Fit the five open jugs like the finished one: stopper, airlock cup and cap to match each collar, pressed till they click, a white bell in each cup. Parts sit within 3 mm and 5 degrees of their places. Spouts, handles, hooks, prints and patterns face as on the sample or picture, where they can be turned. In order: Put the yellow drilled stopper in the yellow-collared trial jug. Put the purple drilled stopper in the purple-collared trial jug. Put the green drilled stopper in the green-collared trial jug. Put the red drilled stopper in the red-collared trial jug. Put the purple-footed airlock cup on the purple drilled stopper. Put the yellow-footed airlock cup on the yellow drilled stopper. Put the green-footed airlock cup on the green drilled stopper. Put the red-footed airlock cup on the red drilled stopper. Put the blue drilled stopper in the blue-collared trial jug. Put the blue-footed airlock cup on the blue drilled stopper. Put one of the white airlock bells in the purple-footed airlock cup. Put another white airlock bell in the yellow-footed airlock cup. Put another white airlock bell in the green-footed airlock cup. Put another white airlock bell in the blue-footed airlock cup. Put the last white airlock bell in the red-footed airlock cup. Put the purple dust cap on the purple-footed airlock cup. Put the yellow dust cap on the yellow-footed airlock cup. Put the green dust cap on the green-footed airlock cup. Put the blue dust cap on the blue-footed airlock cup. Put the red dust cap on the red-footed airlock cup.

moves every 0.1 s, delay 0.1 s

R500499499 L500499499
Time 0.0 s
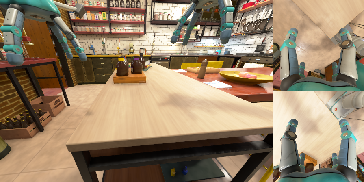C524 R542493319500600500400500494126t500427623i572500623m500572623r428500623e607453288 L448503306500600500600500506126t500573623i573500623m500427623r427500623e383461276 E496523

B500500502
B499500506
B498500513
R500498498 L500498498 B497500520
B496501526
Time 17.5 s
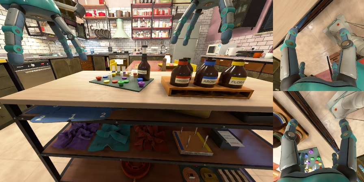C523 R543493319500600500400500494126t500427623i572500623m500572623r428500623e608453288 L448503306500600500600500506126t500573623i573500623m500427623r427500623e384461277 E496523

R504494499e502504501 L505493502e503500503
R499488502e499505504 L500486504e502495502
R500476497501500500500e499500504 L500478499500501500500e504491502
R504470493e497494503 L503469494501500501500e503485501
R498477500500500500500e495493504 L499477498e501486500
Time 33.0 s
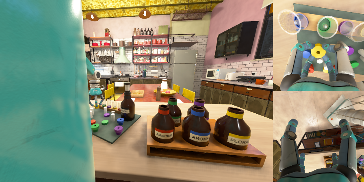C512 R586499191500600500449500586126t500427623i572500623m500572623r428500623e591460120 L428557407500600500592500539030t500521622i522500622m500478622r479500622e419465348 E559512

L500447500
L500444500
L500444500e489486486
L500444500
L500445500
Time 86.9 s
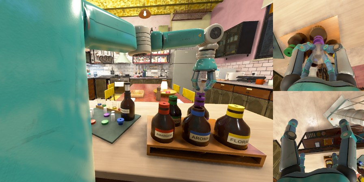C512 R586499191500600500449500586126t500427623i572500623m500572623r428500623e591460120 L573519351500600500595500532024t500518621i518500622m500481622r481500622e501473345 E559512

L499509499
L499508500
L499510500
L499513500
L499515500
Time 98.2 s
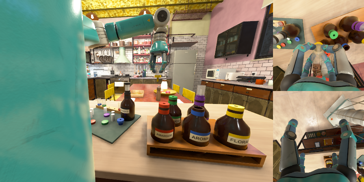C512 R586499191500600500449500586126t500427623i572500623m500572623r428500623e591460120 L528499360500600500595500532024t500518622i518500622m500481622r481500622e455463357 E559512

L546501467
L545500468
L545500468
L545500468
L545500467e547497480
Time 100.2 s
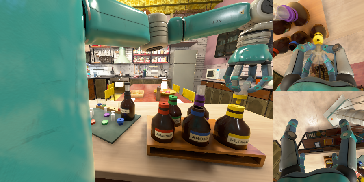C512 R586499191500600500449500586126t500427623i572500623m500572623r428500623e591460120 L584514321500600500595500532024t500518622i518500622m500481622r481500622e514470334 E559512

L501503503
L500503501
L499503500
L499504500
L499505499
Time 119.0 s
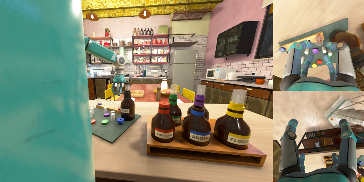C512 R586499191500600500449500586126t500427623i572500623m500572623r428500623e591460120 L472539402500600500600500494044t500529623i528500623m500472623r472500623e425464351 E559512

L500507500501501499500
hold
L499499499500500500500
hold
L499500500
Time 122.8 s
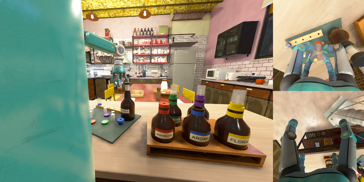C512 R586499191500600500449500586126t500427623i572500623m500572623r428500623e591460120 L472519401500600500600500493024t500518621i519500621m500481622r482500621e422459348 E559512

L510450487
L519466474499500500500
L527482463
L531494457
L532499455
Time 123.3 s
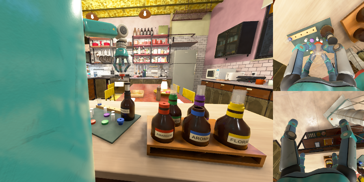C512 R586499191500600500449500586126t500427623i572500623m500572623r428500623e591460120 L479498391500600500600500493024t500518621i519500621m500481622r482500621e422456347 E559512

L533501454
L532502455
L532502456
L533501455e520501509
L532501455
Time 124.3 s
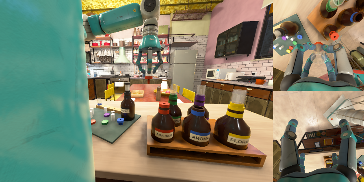C512 R586499191501600500449500586126t500427623i572500623m500572623r428500623e591460120 L514500342500600500600500492024t500518621i519500621m500481622r482500621e444458355 E559512

L520519470
L511526483
L503524493
L500517498
L499508500
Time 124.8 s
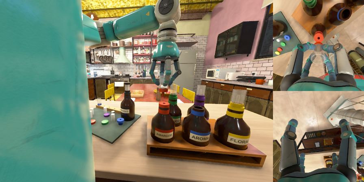C512 R586499191500600500449500586126t500427623i572500623m500572623r428500623e591460120 L523511329500600500600500493024t500518621i519500621m500481622r482500621e457463357 E559512

hold
hold
hold
L502500502
L504503504
L504504503
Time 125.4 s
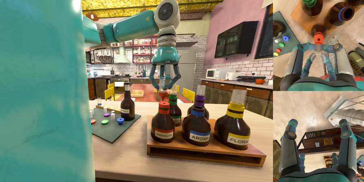C512 R586499191500600500449500586126t500427623i572500623m500572623r428500623e591460120 L524514329500600500600500493024t500518621i519500621m500481622r482500621e457464358 E559512

L503504502
L501503500
L499503500
L499504500
L499506500
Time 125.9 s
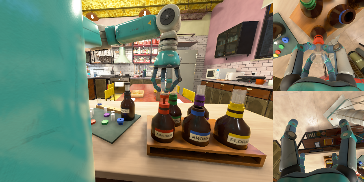C512 R586499191500600500449500586126t500427623i572500623m500572623r428500623e591460120 L525516330500600500600500493024t500518621i519500621m500481622r482500621e458466358 E559512

L499507499
L499508499
L499510500
L499510500
L499508500
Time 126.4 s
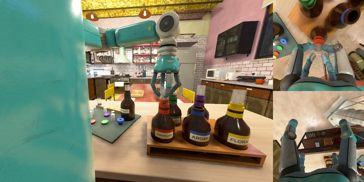C512 R586499191500600500449500586126t500427623i572500623m500572623r428500623e591460120 L525521330500600500600500493024t500518621i519500621m500481622r482500621e458468358 E559512

L499510500
L499514500
L498517500e499503501
L498516500
hold
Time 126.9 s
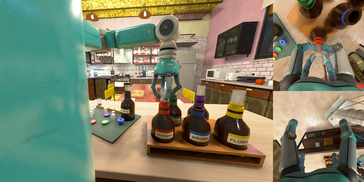C512 R586499191501600501449500586126t500427623i572500623m500572623r428500623e591461120 L526523330501600501600499493023t500518621i519500621m500481621r482500621e459468359 E559512

hold
hold
L498507500t500485491i477500487m500524487r523500487
L498499501t500501500i499500500m500501500r501500500
L499498500t500501500i501500500m500499500r499500500
L499499500t500502500i502500500m500498500r498500500
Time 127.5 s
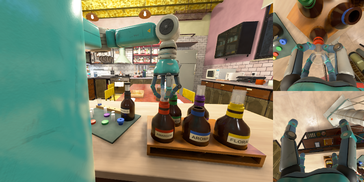C512 R586499191500600500449500586126t500427623i572500623m500572623r428500623e591461120 L525522330500600500600500493025t500519621i519500621m500481621r481500621e458467358 E559512

Lt500502500i502500500m500498500r498500500
L499498500t500499500i499500500m500501500r501500500
L499490500t500507500i507500500m500493500r493500500
L499479500t500509501i508500501m500492501r492500501
L500468500500496500500t500510501i508500501m500492501r492500501
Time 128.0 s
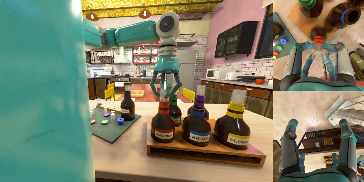C512 R586499191500600500449500586126t500427623i572500623m500572623r428500623e591460120 L525519330500600500600500493035t500524622i524500622m500476622r476500622e458467358 E559512

L500459500500492500500t500505501i505500501m500495501r495500501
L500452500500487500500i503500501m500497501r497500501
L500448499500484500500
L500445499500482500500
L500445500500482500500m500499500
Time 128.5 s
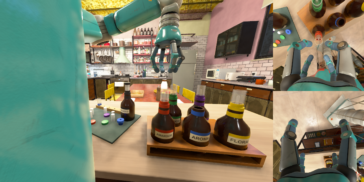C512 R586499191500600500449500586126t500427623i572500623m500572623r428500623e591460120 L525496330500600500599500514049t500532623i530500623m500470623r469500623e459459356 E559512

L499445501500482500500e506477492
L496447503500482500500e501473490
L485454509500482500500e487474490
L474467517500482500500e474482492
L465490525500482500500e463497497
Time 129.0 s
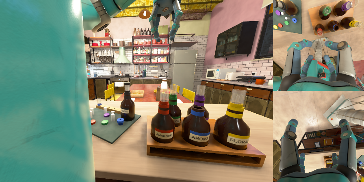C512 R586499191500600500449500586126t500427623i572500623m500572623r428500623e591460120 L521469333500600500589500546049t500532623i531500623m500469623r469500623e459446352 E559512

L461511528500482500500e456510500
L460522528500483501500e453513498
L461526526500483501500
L461527526500482500500
L461527527501482500500
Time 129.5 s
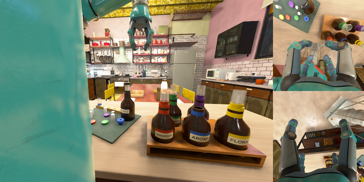C512 R586499191500600500449500586126t500427623i572500623m500572623r428500623e591460120 L501478348500600499569501573049t500532623i531500623m500469623r469500623e436450350 E559512

L462528526501482500500
L464531524500482500500
L468535521500482500500
L473541518500482500500
L480546513500483500500
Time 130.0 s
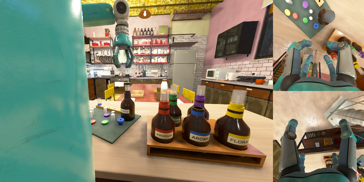C512 R586499191500600500449500586126t500427623i572500623m500572623r428500623e591460120 L482495361500600500540500592049t500532623i531500623m500469623r469500623e415455342 E559512

L486549509500482501500
L493551504501482501500
L497552501501482500500
L499553500500483499500
L499552500500483500500
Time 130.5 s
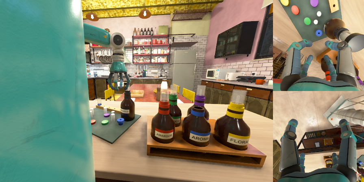C512 R586499191500600500449500586126t500427623i572500623m500572623r428500623e591460120 L477523364500600500508500600049t500532623i531500623m500469623r469500623e411455339 E559512

L499553499500482500500
L500551499500482500500
L500545499500484500500
L499535499500487500500
L499525499501490500500
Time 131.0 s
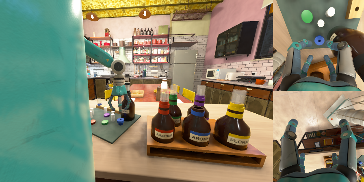C512 R586499191500600500449500586126t500427623i572500623m500572623r428500623e591460120 L477550364500600499477501597049t500532623i531500623m500469623r469500623e418458345 E559512

L500516500501494499500
L499508500500497499500
L499502500500499500500
hold
hold
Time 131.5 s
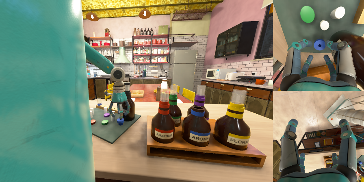C512 R586499191500600500449500586126t500427623i572500623m500572623r428500623e591460120 L477557364500600500468500595049t500532623i531500623m500469623r469500623e421461348 E559512

L500504500
L500510500
L500515501
L500515501
L500511500
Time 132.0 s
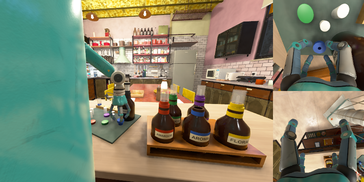C512 R586499191500600500449500586126t500427623i572500623m500572623r428500623e591460120 L478562364500600500469500595049t500532623i531500623m500469623r469500623e423463349 E559512

L499506499
hold
hold
L500499500t500497500i496500500m500504500r504500500
Lt500489500i489500500m500511500r511500500
Lm500511500
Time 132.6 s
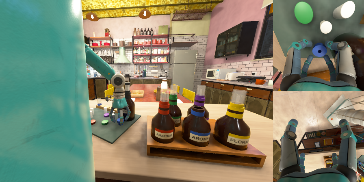C512 R586499191500600500449500586126t500427623i572500623m500572623r428500623e591460120 L477565364500600500469500595049t500531623i530500623m500469623r470500623e424464351 E559512

Lt500496500i495500500m500505500r506500500
hold
Lt500487494i480500490m500519490r520500490
Lt500475486i464500477m500535477r536500476
Lt500468478i456500463m500543464r544500462
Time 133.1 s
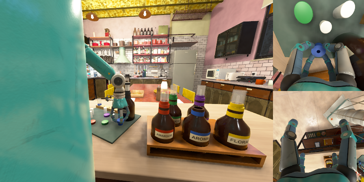C512 R586499191500600500449500586126t500427623i572500623m500572623r428500623e591460120 L478565364500600500469500595031t500522622i522500623m500478623r478500623e424464351 E559512

Li458500464r543500463
Lm500541466r542500464
Li458500465r542500465
Lt500470480
hold
L500497500
L500491500
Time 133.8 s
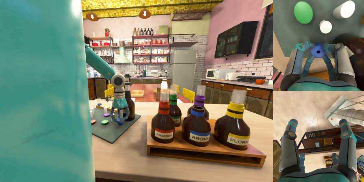C512 R586499191500600500449500586126t500427623i572500623m500572623r428500623e591460120 L478565364500600500469500595029t500521622i521500622m500479622r479500622e424464351 E559512

L499484500
L499474500
L500464500
L500454500
L500447499500501500500
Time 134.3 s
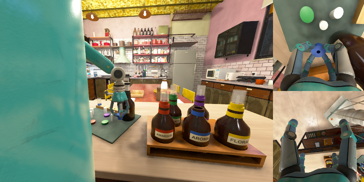C512 R586499191500600500449500586126t500427623i572500623m500572623r428500623e591460120 L477554365500600500469500595029t500521622i521500622m500479622r479500622e420460347 E559512

L500443500e482493485
L501443500
L504445499
L508446497
L519451491
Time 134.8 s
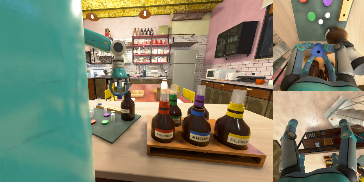C512 R586499191500600500449500586126t500427623i572500623m500572623r428500623e591460120 L478525364500600500469500595029t500521622i521500622m500479622r479500622e412456340 E559512

L529459485499501500500
L539471481
L547482478
L549491476
L549495475e548499519
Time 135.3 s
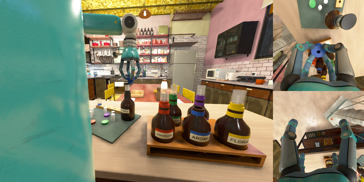C512 R586499191501600500449500586126t500427623i572500623m500572623r428500623e591460120 L495506356500600500470500596029t500521622i521500622m500479622r479500622e423455347 E559512

L549496475500501500500e550496515
L550495475e553497512
L549495475
L549496475
L549495475
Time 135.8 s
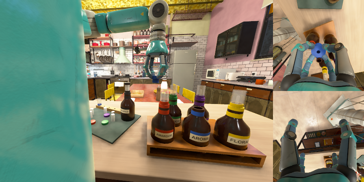C512 R586499191501600500449500586126t500427623i572500623m500572623r428500623e591461120 L522504343499600500471500596029t500521622i521500622m500479622r479500622e451455355 E559512

L549495475
L549498475500501499500
L549502476
L544513478
L537525481
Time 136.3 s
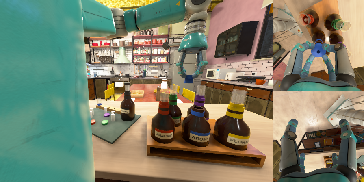C512 R586499191501600500449500586126t500427623i572500623m500572623r428500623e591460120 L549503329500600500472500596029t500521622i521500622m500479622r479500622e480455352 E559512

L522532489
L508533495e511512498
L501526498500501500500
L499517499
L499508500
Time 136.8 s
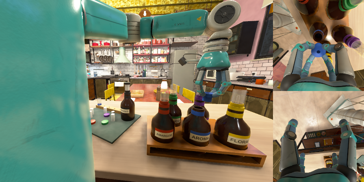C512 R586499191500600500449500586126t500427623i572500623m500572623r428500623e591460120 L560519323500600500472500596029t500521622i521500622m500479622r479500622e492461348 E559512

hold
hold
hold
L496499501501500499500
L492501503
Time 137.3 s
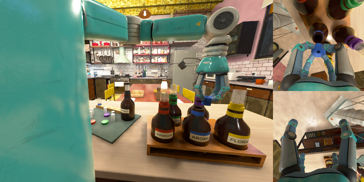C512 R586499191500600500449500586126t500427623i572500623m500572623r428500623e591460120 L560521324500600500473500596029t500521622i521500622m500479622r479500622e492463349 E559512

L489502504
L489503504501500500500
L492503503
L496503502501500499500
L498503500
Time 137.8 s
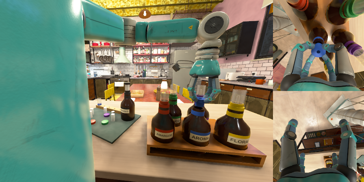C512 R586499191500600500449500586126t500427623i572500623m500572623r428500623e591460120 L555523326501600502473499596029t500521622i521500622m500479622r479500622e488463351 E559512

L498503500
L499504500
L500505500
L500507499
L499508499
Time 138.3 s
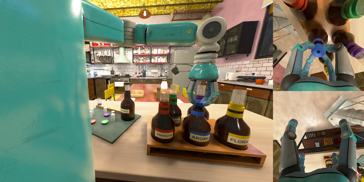C512 R586499191500600500449500586126t500427623i572500623m500572623r428500623e591460120 L555526326501600502473498596029t500521622i521500622m500479622r479500622e487464351 E559512

L499507499
L499506500
L499506500
L499509500
L499512500
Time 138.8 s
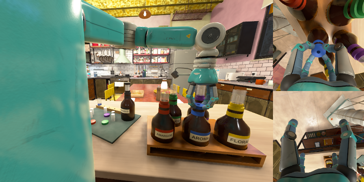C512 R586499191501600500449500586126t500427623i572500623m500572623r428500623e591460120 L555529326502600502473498596029t500521622i521500622m500479622r479500622e488466352 E559512

L499514499
hold
hold
L499505500t500476486i466500477m500534478r535500476
L499499500t500491497i486500495m500513495r514500495
L499498500t500501500i500500501m500500501r500500501
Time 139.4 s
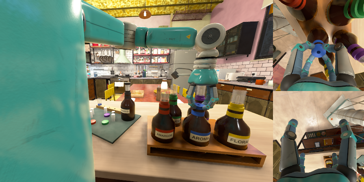C512 R586499191501600500449500586126t500427623i572500623m500572623r428500623e591461120 L555529326502600502473498596029t500521622i521500622m500479622r479500622e488466352 E559512

Lt500502500i501500500m500499500r498500500
Lt500503499i502500499m500498499r497500499
L499498500t500503499i503500499m500497499r497500499
L499490500t500508501i509500500m500492500r491500500
L499479500t500507501i509500501m500491501
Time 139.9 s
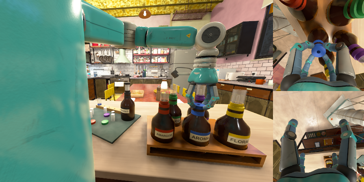C512 R586499191500600500449500586126t500427623i572500623m500572623r428500623e591460120 L555529326501600502473499596036t500525622i524500622m500476622r475500623e488466351 E559512

L496468502t500505501i507500501m500493501r494500500
L491463506
L479466516
L468472525501500501500t500497500i497500500m500503500r503500500
L460482530t500492498i488500497m500512497r512500497
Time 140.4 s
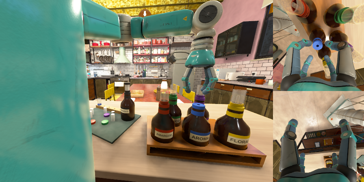C512 R586499191500600500449500586126t500427623i572500623m500572623r428500623e591460120 L551514330502600502473498596051t500532623i532500623m500467623r468500623e481459352 E559512

L457490532t500498500i497500500m500503500r503500500
L457495532t500491497i485500495m500515495r515500495
L457497533501500500500t500502501i503500501m500497501r497500501
L457497533
L457497533501500501500t500505502
